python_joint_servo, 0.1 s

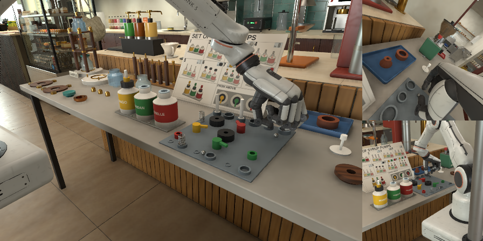R joints 27 47 81 -66 51 83, 654 -433 23, 0 -5 -100, 6 -100 5, 7, tips 24 46 155, 25 87 157, 9 62 106, -14 57 93, -30 56 84. Torso joints 478. Base. Camera 19 -576 338, 73 55 -41, 59 -81 -4
arm.servo_j([0.475, 0.813, 1.412, -1.157, 0.885, 1.450])
arm.gripper.move(0.007)
arm.move_thumb(0.024, 0.046, 0.155)
arm.move_index(0.025, 0.087, 0.157)
arm.move_middle(0.009, 0.062, 0.106)
arm.move_ring(-0.014, 0.057, 0.093)
arm.move_little(-0.030, 0.056, 0.084)
torso.move(0.478)
base.move(0.000, 0.000, 0.000)

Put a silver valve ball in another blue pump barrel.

arm.servo_j([0.473, 0.822, 1.410, -1.165, 0.883, 1.460])
